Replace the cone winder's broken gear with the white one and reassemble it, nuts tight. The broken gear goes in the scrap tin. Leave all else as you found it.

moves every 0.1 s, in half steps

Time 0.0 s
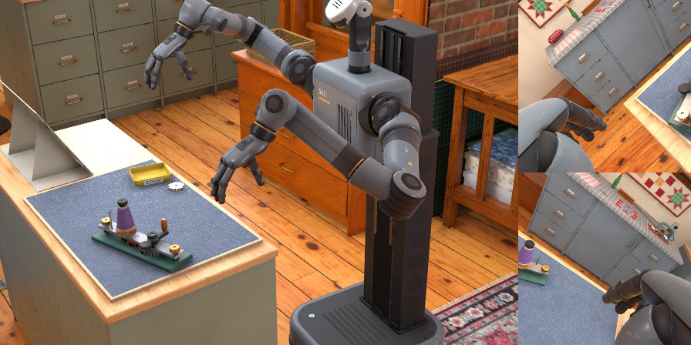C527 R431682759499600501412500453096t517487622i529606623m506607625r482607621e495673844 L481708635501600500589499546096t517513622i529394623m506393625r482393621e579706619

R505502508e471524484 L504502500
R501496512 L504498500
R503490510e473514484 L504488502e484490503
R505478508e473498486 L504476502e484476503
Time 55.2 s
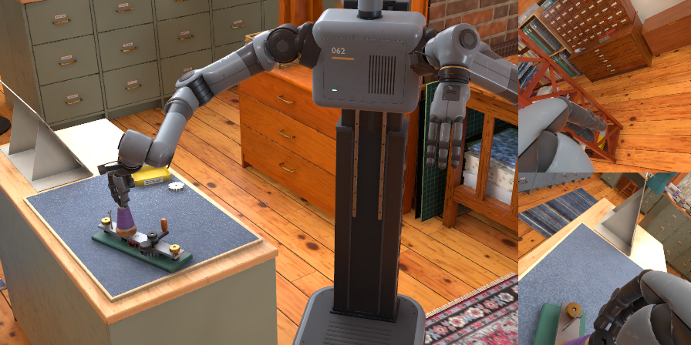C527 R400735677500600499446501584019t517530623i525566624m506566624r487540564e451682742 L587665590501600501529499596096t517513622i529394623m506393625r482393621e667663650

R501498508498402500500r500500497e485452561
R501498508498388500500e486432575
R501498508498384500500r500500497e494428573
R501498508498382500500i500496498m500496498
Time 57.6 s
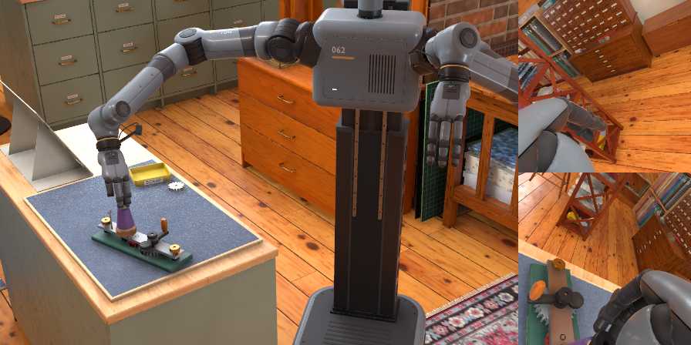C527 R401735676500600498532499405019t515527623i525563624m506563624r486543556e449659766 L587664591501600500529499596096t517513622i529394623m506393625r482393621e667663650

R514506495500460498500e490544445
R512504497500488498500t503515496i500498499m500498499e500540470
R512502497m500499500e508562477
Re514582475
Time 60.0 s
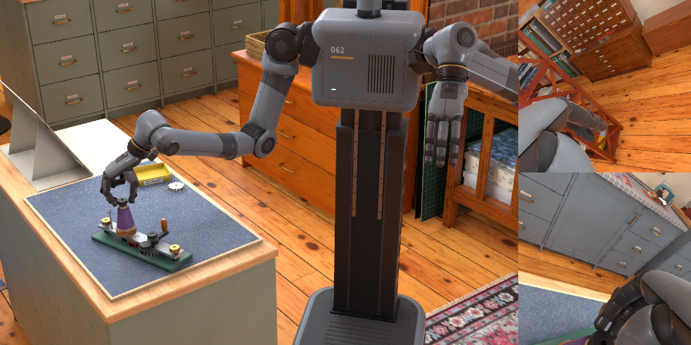C527 R400735678501600498400501490027t517524624i525567624m506568625r487542561e494719732 L587664591501600500529499596096t517513622i529394623m506393625r482393621e666663650

R504494498502620502500i500501500r500498504
R500496500502620502500t500503500i500498500r500499505
R498498502502618502500t500502500i500499500r500500503 L502498506
R498496506504610502500t501506499i500498500m500496499r500500501
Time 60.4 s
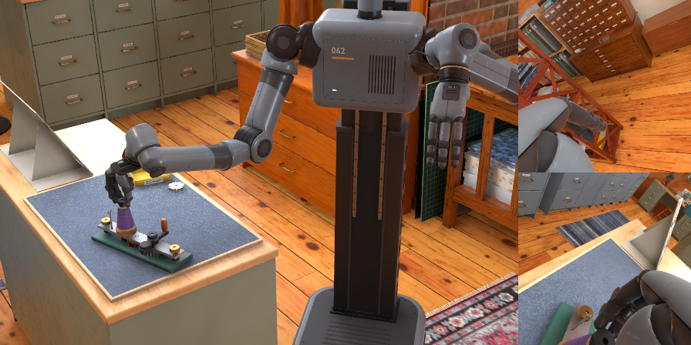C527 R400735677501600497437503578025t517527623i525567624m506570624r487540566e491713712 L587665590501600500529499596096t517513622i529394623m506393625r482393621e667663650

R502494504504570502500t501509498i500496499m500494499r500500497
Rt501511497i500495498m500494498
Ri500495499r500500497
R504496504500494502500t501508498i499494499m500494498r500500497
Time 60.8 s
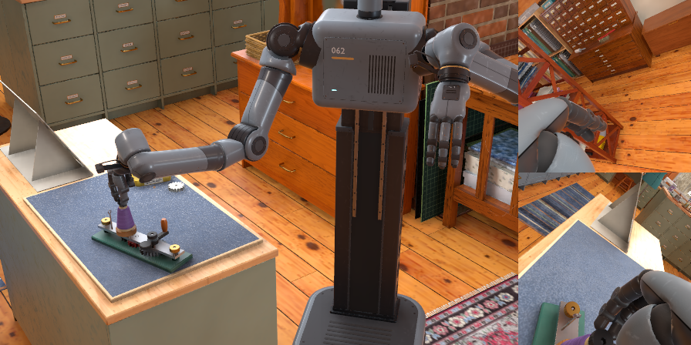C527 R400735677500600498454502589019t517531622i525567624m506568624r487540563e488708705 L587665590501600501529499596096t517513622i529394623m506393625r482393621e667663650

R504496502500452502500r500500497e506516530
R504498502500408500500i499493498r500500497
R506498502498388500500r500500497
R506500500498384500500t500508498
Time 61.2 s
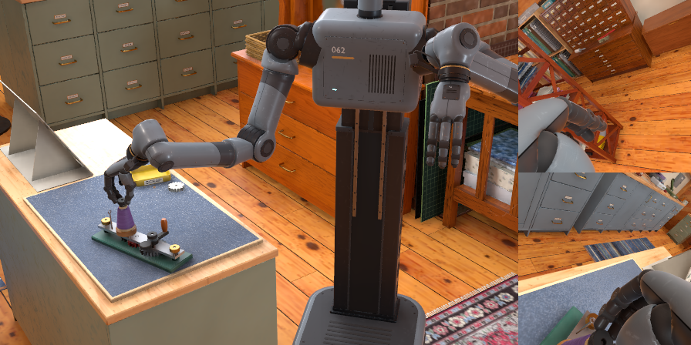C527 R400735677500600499408501540019t517531622i525566624m506567624r487540559e493715719 L587665591501600501529499596096t517513622i529394623m506393625r482393621e667663650

R506500500498384502500r500501498e501520582
R506500498498382502500
R506502498498384500500
R506502496498384498500t502509498i500496499m500494498r500501499
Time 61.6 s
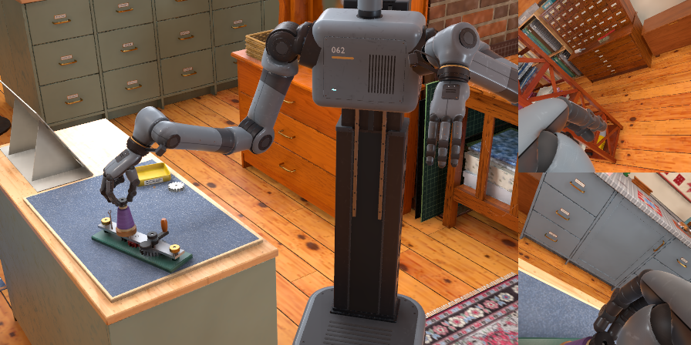C527 R401734677500600500411500454018t516530623i525564623m506567624r487541558e492719739 L587664591501600501529499596096t517513622i529394623m506393625r482393621e666663650

R508504495498382498500
R506506498496384498500t503511497i500499500m500493498r500501499
R506508500496384498500i500498500r500501499
R502510502498384496500t501511497m500496499
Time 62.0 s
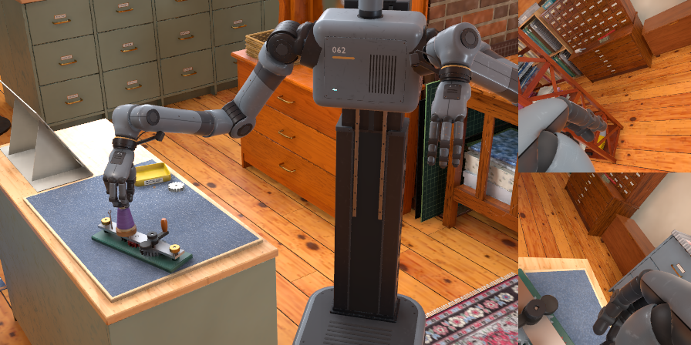C527 R403735676500600499480499402012t520533622i525561623m506562623r486543557e479711752 L588664591501600501529499596096t517513622i529394623m506393625r482393621e667663650

R498508502498384498500t499510497i500498500e407436461
R494502502496392498500i500498500m500498500e415434439
R492502501498434498500
R494502500500476498500t496504499
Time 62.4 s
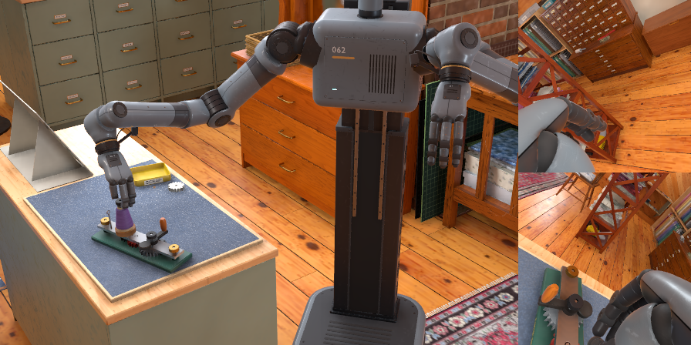C527 R403735676500600499542499409002t523541620i525559623m506560623r486543556e464700747 L588665590501600501529499596096t517513622i529394623m506393625r482393621e667663650

Rt495498501i500502500m500501500r500499502 L500502502
R498502500500510500500t494490503i501507501m500506501r500499505
R496504498500552500500t494485503i501510502m500508502r500497508
R496504498502594500500t493485503m500507502r500498507
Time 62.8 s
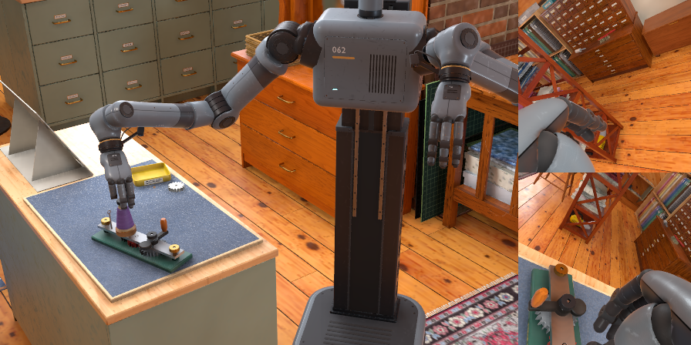C527 R403735676500600498527498404013t523535622i525564624m506565624r487541561e467702749 L588665590501600501529499596096t517513622i529394623m506393625r482393621e667663650

R492500501502614500500t492486502m500504501r500499505e565552505
R490498503500618500500t492491501r500500503e567552485
R492496505500618500500t494494500e563546463
R498496506500618500500t498499500e558538441
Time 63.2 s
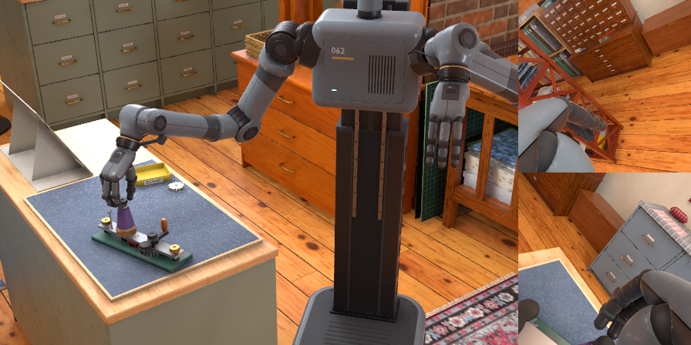C527 R401734676501600498435499424032t514520624i525569625m506569625r487540567e483714750 L587665590501600501529499596096t517513622i529394623m506393625r482393621e667663650

R500498504502618502500t501503500
R502500502502618502500t503504500
R500500500502618500500
R500500500502618500500
